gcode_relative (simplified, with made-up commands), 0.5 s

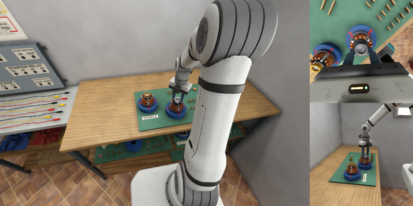R 494 -85 139, 0 0 -100, -69 -72 0, 41. Base. Camera 1 137 680, 66 -11 -74, -17 -99 0

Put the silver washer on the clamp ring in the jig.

G91 G1 X0.1 Y0.1 Z-10.5 A0.0 B0.0 C0.0 S31.0
